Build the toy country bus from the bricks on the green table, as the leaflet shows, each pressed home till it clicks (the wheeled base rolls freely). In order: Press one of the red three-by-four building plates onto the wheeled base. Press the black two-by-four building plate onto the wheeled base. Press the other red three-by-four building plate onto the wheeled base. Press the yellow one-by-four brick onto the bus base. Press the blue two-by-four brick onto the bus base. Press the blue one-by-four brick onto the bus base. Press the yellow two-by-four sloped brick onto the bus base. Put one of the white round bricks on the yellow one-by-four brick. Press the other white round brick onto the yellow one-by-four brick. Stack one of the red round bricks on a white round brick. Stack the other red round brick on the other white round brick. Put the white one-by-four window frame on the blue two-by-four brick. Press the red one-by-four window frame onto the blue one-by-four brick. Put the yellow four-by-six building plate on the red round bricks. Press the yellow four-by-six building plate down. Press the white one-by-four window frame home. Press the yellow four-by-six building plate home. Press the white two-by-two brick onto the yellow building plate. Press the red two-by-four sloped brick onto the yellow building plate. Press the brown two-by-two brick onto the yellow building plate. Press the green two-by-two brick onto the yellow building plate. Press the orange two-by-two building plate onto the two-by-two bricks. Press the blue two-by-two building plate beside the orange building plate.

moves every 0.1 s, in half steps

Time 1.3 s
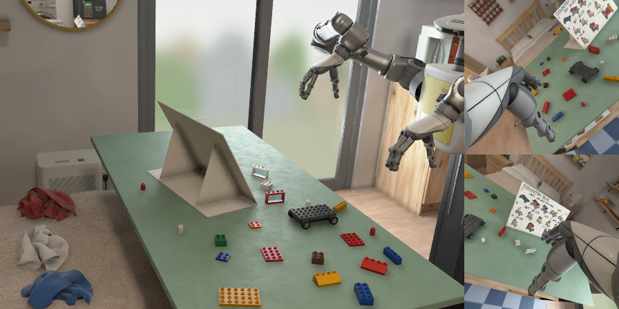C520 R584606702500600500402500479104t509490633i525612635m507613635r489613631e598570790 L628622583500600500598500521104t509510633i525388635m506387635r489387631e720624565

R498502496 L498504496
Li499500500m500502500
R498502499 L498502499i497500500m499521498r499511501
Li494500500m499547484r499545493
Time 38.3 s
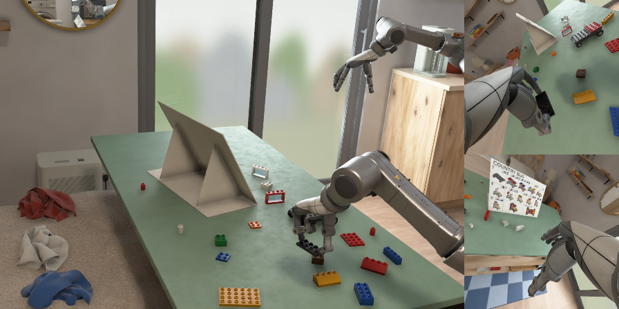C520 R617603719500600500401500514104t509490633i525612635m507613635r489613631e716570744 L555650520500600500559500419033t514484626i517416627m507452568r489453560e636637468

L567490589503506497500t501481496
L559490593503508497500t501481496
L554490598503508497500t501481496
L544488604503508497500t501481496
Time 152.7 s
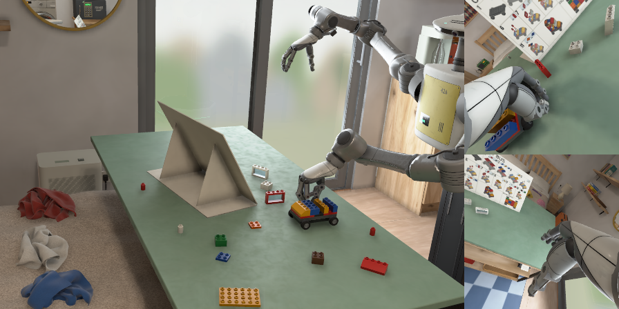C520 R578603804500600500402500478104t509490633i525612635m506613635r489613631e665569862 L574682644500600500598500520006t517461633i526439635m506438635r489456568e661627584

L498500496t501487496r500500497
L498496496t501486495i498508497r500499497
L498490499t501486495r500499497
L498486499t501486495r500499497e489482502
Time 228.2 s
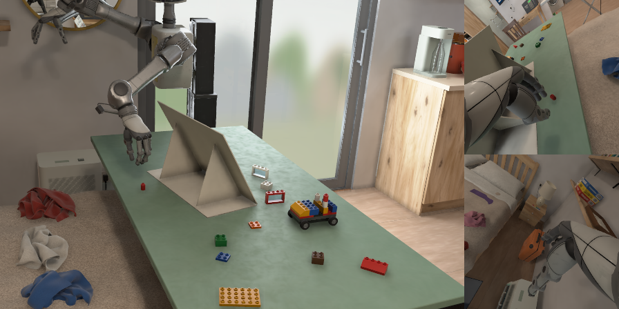C520 R309594837500600500403500477104t509490633i525612635m506613635r489613631e330560927 L429663670500600500425500566027t515471634i525428635m507428635r489456571e459585760

L535524475500482500500
L517514487
hold
hold
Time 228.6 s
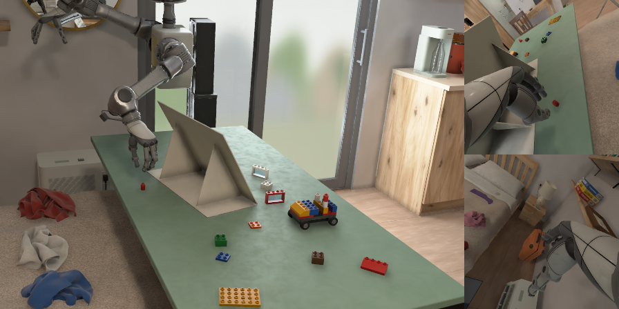C520 R309594837500600500403500477104t509490633i525612635m506613635r489613631e330560928 L434666667500600500420500560027t515471634i525428635m507428635r489456571e458593758

hold
L504502501500500500500
L504504499
hold
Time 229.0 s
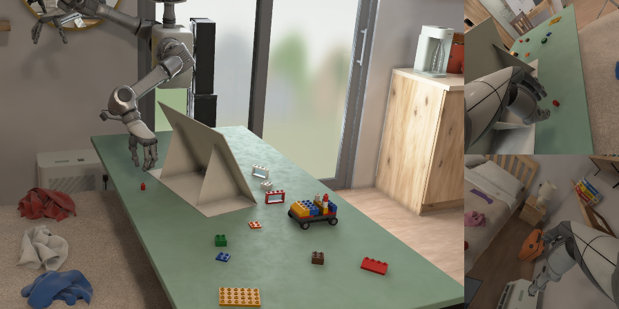C520 R309594837500600500403500477104t509490633i525612635m506613635r489613631e330560927 L434666667500600500420500560027t515471634i525428635m507428635r489456571e458593758

hold
hold
hold
L505502503
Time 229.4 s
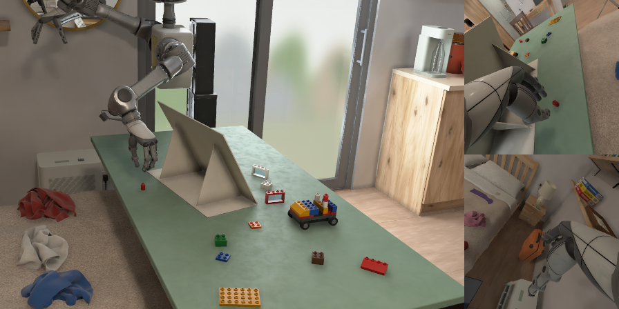C520 R309594837500600500403500477104t509490633i525612635m506613635r489613631e330560927 L434666667500600500420500560027t515471634i525428635m507428635r489456571e458593758

L507502504
L509502504
hold
L504502501
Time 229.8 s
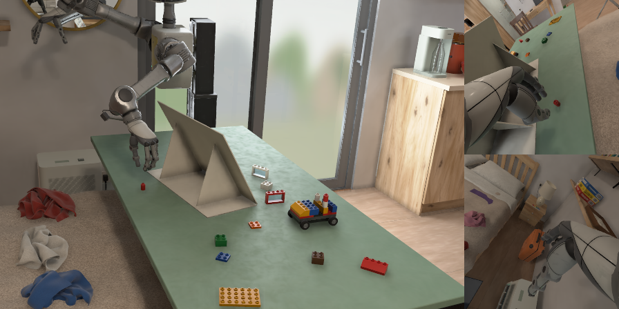C520 R309594837500600500403500477104t509490633i525612635m506613635r489613631e330560927 L434666667500600500420500560027t515471634i525428635m507428635r489456571e459592759

hold
hold
L508512490
L512526474
L509550473
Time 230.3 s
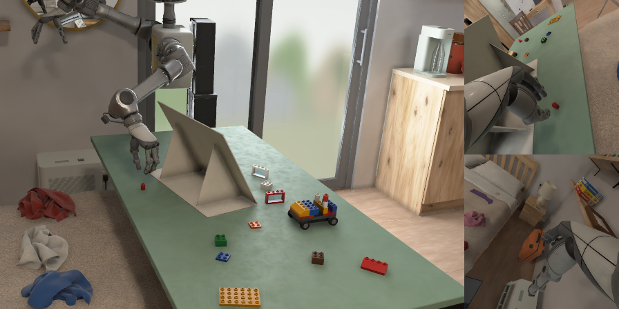C520 R309594837500600500403500477104t509490633i525612635m506613635r489613631e330560927 L435669664500600500420500560027t515471634i525428635m507428635r489456571e458597758

L506570482
L504568491
L503552497
L504530499
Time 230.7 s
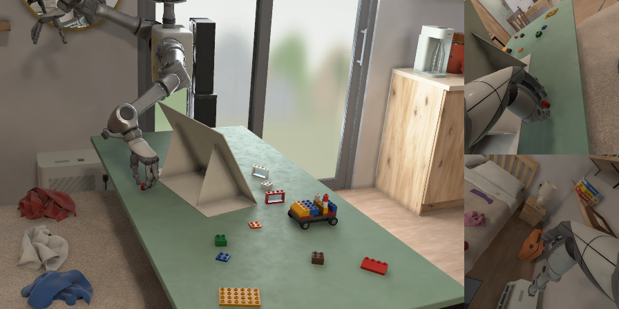C520 R309594837500600500403500477104t509490633i525612635m506613635r489613631e330560927 L436681662500600500420500560027t515471634i525428635m507428635r489456571e454609757

L504514501500500500500
hold
L504504501
hold
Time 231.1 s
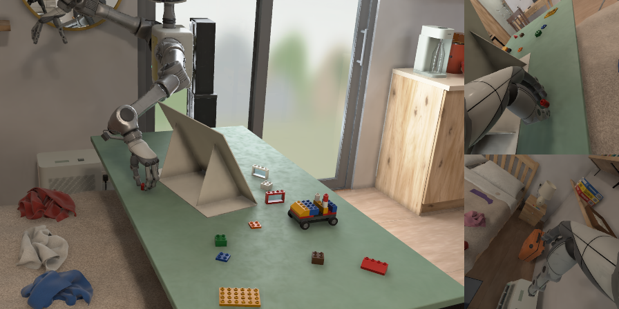C520 R309594837500600500403500477104t509490633i525612635m506613635r489613631e330560928 L436681662500600500420500560027t515471634i525428635m507428635r489456571e454610757

hold
hold
hold
L502502499t500499500i500501500m500502500
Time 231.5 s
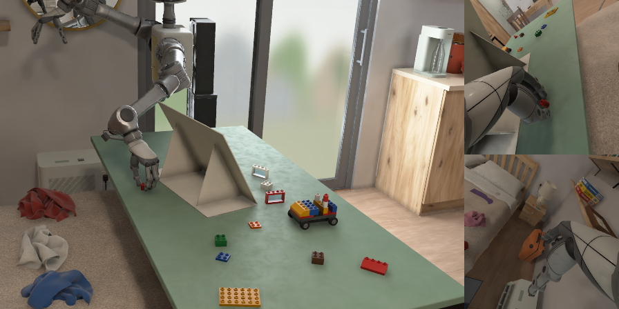C520 R309594837500600500403500477104t509490633i525612635m506613635r489613631e330560927 L436682662500600500420500560027t515471634i525428635m507428635r489456571e454610757

L501502498t501496500i500504500m500505500
Lm500505500
Lt501497500i500504500m500505500
L502502499t500497500i500504500m500505500
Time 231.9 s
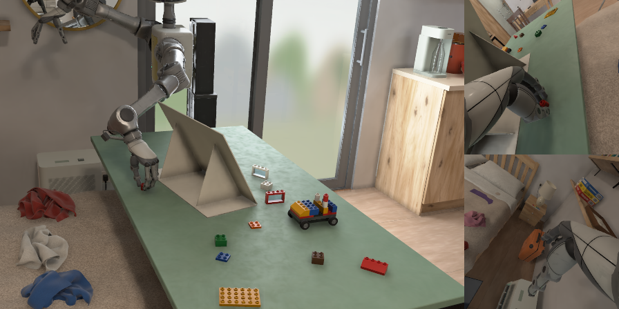C520 R309594837500600500403500477104t509490633i525612635m506613635r489613631e330560927 L436681662500600500420500560017t516467634i525433635m507434635r489456571e453610757

L502498499i500504501m500505500
L502494501t500497501i500504501m500505500
L504486501t500497501i500505500m500505500
L504470501t500501500i500507499m500501499
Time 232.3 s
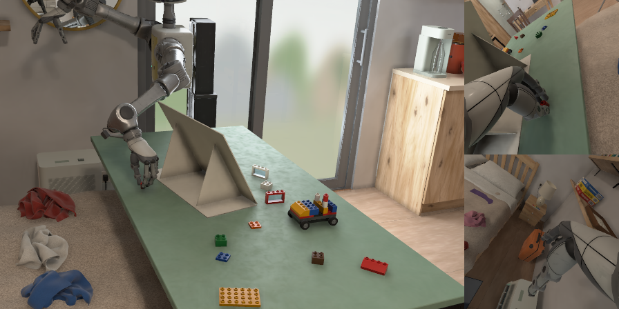C520 R309594837500600500403500477104t509490633i525612635m506613635r489613631e330560927 L435679662500600500420500560010t516465635i525438636m507439636r489456571e454609757

L501454504i500507499m500500499
L488448526500504500500t501496499i500501500m500502499
L473450555500508500500t502488497i499501499m500505499r500500499
L460458578500510500500t502483496i499504498m500507498r500500497
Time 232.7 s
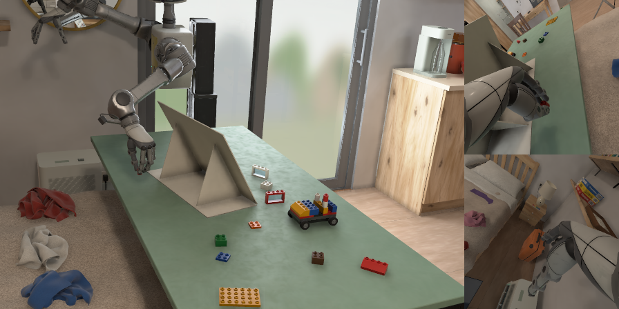C520 R309594837500600500403501477104t509490633i525612635m506613635r489613631e330560927 L432669667500600499421501562009t516464634i526440636m507439636r489456571e459595758

L453468591502510501500t502482495i498508497m499508496r500500497
L450476594502512501500t502483494i498509496m499510495r500500497
L450480594504512499500t502482494i498510496r500500497
L450482594504512501500t502482494r500500497
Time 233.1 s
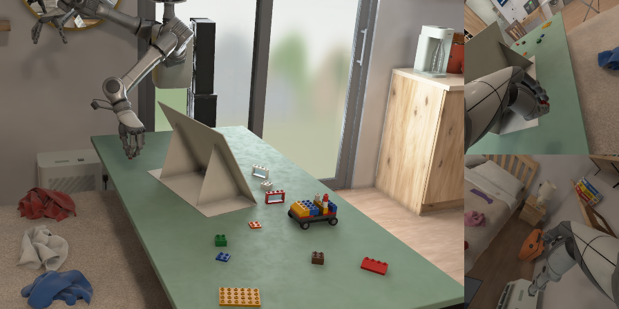C520 R309594837501600500403501477104t509490633i525612635m506613635r489613631e330560927 L419663689501600499427501569006t516462634i526440635m507440635r489456566e456570764

L450482594502512501500t502482494r500500497
L450482594502512501500t501483494r500499497
L448482594502512501500t501483494i498509497r500499497
L447482592502512501500t501483494r500499497
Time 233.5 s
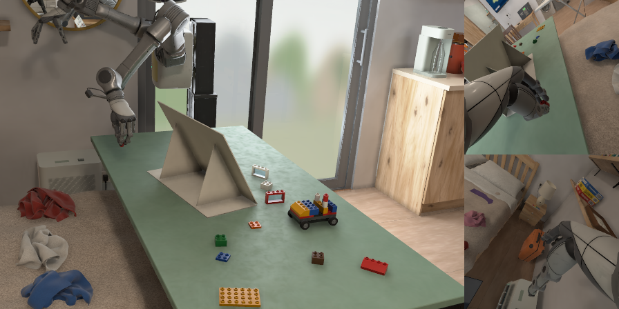C520 R309594837500600500403500477104t509490633i525612635m506613635r489613631e330560927 L408659710500600499434501575006t516462634i526440636m507440635r489455562e451555770

L447482592504512501500t501483494r500499498
L449484590504512499500t501483494
L452486585502512499500t501483494r500498499
L460488570502510501500t501483494
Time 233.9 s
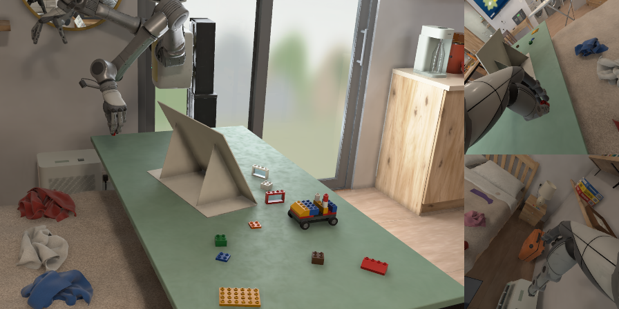C520 R309594837500600500403500477104t509490633i525612635m506613635r489613631e330560927 L397655728501600499440501580006t516463634i526440636m507440635r489453561e450551773

L472490553502508501500t501483494
L487494528t501483494
Lt501483494
Lt501483494
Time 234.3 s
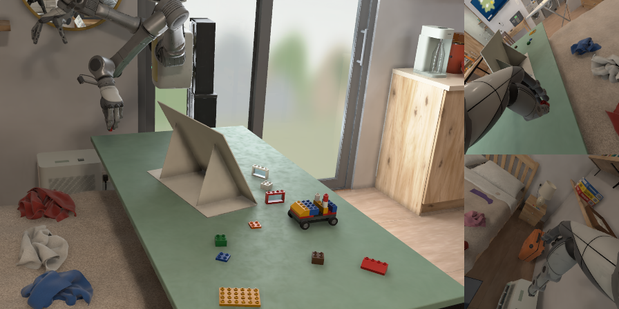C520 R309594837500600500403500477104t509490633i525612635m506613635r489613631e330560927 L394654734501600500442501581006t516463634i526440636m507440635r489453560e451550773

Lt501483494m499510495
Lt501483494
Lt501483494
Lt501483494
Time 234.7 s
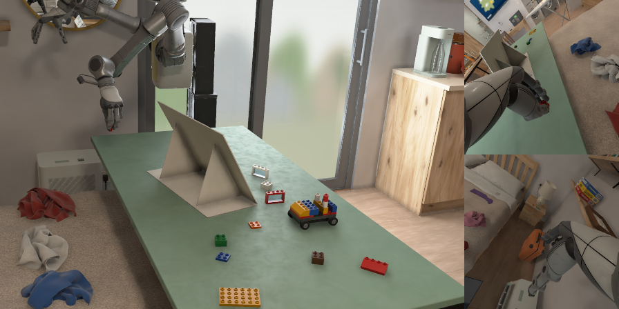C520 R309594837500600500403500477104t509490633i525612635m506613635r489613631e330560927 L394654734500600500442500581006t516462634i526440636m506440635r489453560e451550773

Lt501483494
Lt501483494
L503502497t501483495
Lt501483495
L506502498t501483495
Lt501483494
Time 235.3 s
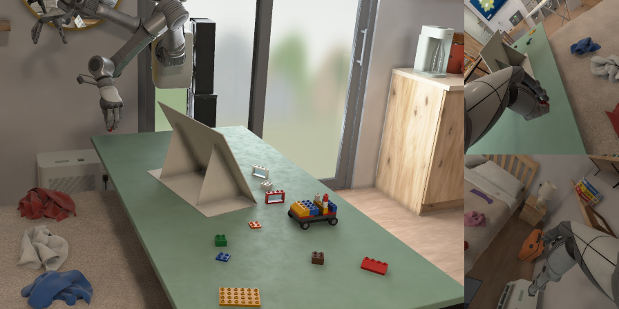C520 R309594837500600500403500477104t509490633i525612635m506613635r489613631e330560927 L394654733500600500442500581006t516462635i526441635m506440635r489453560e451551773

Lt501483494
Lt501483494 B498500500
Lt501483494 B493499500
Lt500483494 B485498501
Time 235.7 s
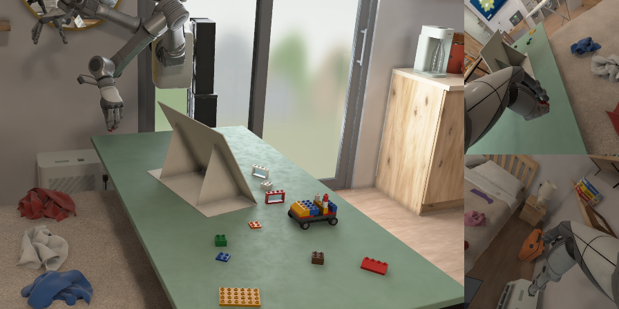C520 R309594837501600500403501477104t509490633i525612635m506613635r489613631e331560928 L394654733501600500442500581006t516462634i526441636m506440635r489453560e452551774

Lt500483495m500510495 B477498502
Lt500483495 B468498500
Lt500483495 B460498499
Lt500483494 B454496501
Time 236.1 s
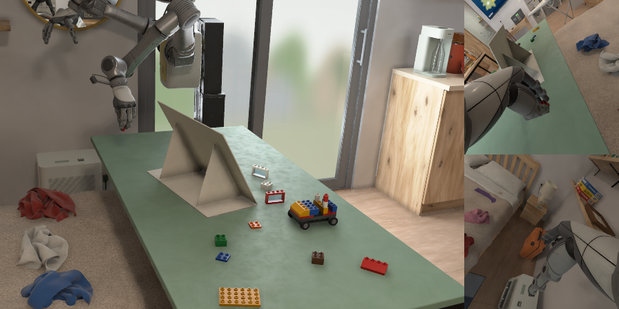C520 R322594841501600500403501476104t509490633i525612635m506613635r489613631e343560932 L407654738500600500441500581006t516463635i526441635m507440635r489453560e464550779

Lt500483494 B449495503
Lt500483494 B444493505
Lt500483494 B439493505
Lt500483494 B435492504
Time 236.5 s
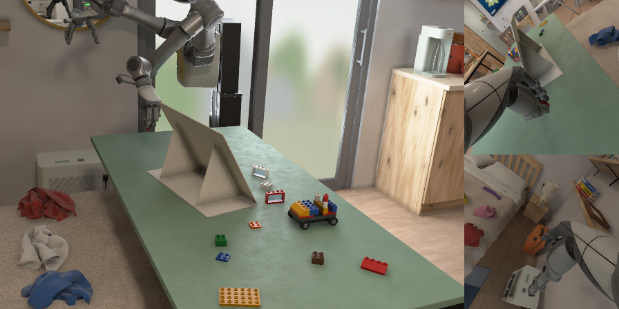C520 R345594847500600500403501475104t509490633i525612635m506613635r489613631e365560938 L432654745500600500440500580006t516463635i526441635m507440635r489453560e488550787

Lt500483495 B431492504
Lt500483495 B429491505
Lt500483495 B428491505
Lt500483494 B428491506
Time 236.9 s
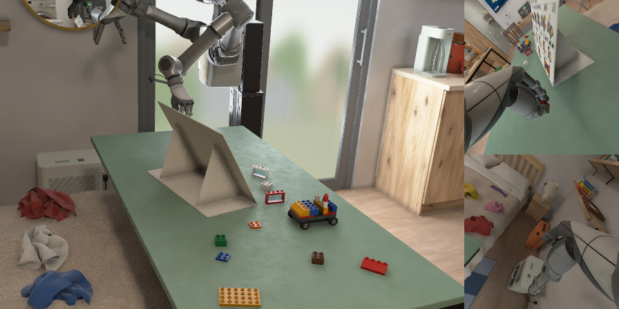C520 R375594857500600500403500474104t509490633i525612635m506613635r489613631e393560948 L462654756500600500439500579006t516463635i526441635m507440635r489453560e518550798

Lt500483494 B429491506
Lt500483494 B431491506
Lt500483494 B432491505
Lt500483494 B435492505
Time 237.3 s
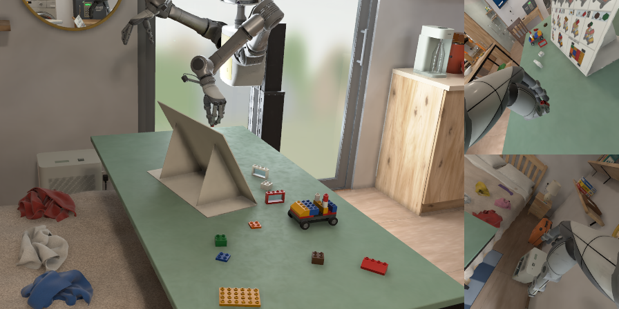C520 R404594866500600500404500472104t509490633i525612635m506613635r489613631e421560957 L494654766500600500438500578006t516463635i526441635m507440635r489453560e548551809

Lt500483494 B440493504
Lt500483495 B444493504
Lt500483495 B449493505
L489498506t500483494 B455493504
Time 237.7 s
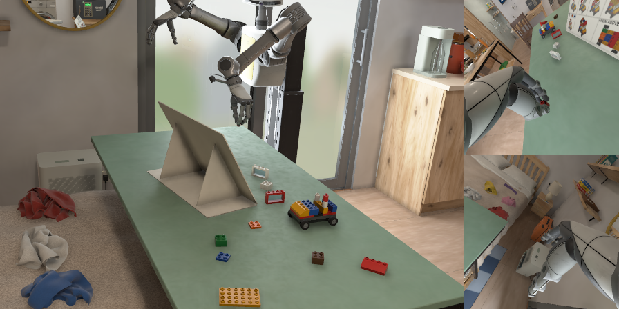C520 R427594872500600501404500471104t509490633i525612635m507613635r489613631e443561966 L517655773500600500437499578006t516463635i526441635m507440635r489453560e572552817

L491494508t500483494 B463494503
Lt500483494 B470495503
Lt500483494 B477496503
Lt500483494 B484497502
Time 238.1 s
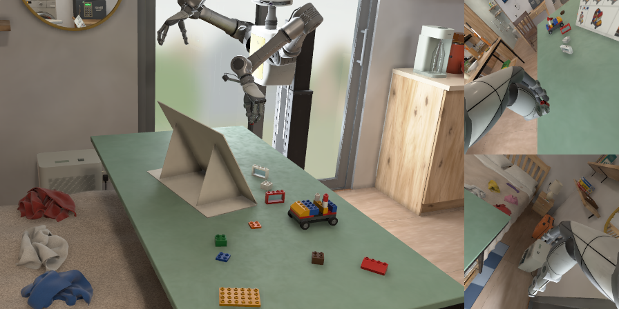C520 R439594878500600500404500471104t509490633i525612635m506613635r489613631e455562971 L531654780500600500437500578006t516463635i526441635m507440635r489453560e586553823

Lt500483494
Lt500483494 B498503500
Lt500483494 B500508500
L502500500t500483494 B500514501
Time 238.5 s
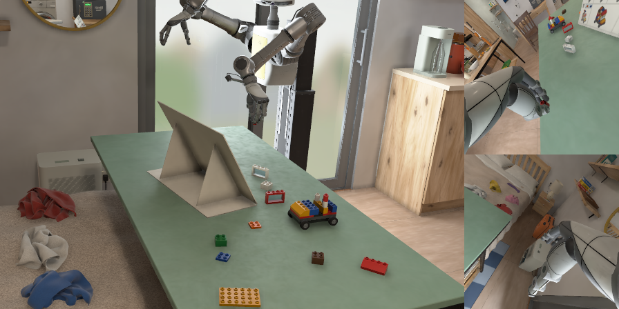C520 R442595878501600500404501471104t509490633i525612635m506613635r489613631e457562970 L534654780501600500437500577006t516463634i526441635m507440635r489453560e588553822

Lt500483495 B500520501
Lt500483495 B499527502
Lt500483494m499511494 B498534504
Lt500483494 B498541505
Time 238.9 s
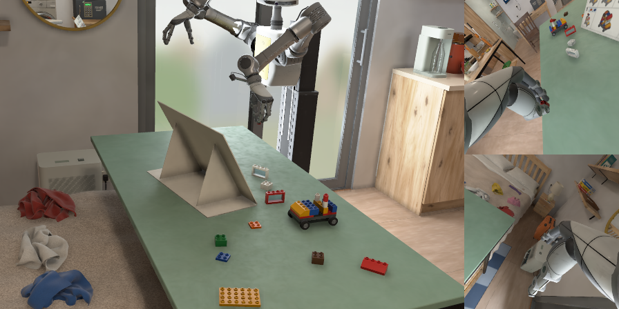C520 R447592872500600499405500470104t509490633i525612635m506613635r489613631e461562959 L539651773500600499436501577006t516463635i526441635m506440635r489453560e592554812

Lt500483494 B498545504
Lt500483495 B498549502
Lt500483495 B498551502
Lt500483495 B498553502
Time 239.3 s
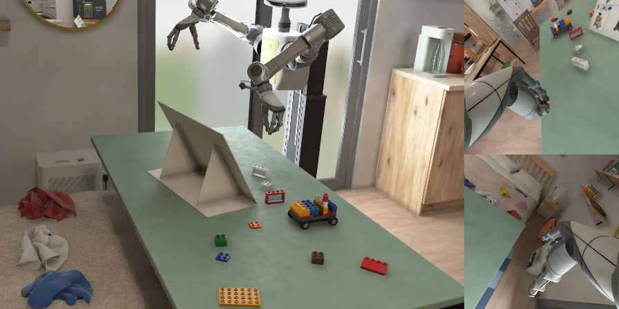C520 R455594846500600501405500469104t509490633i525612635m507613635r489613631e469562936 L549655749500600501435500576006t516463635i526441635m506440635r489453560e602557791

Lt500483494 B497556503
Lt500483494 B497559504
Lt500483494 B497562504
Lt499483494 B497564504
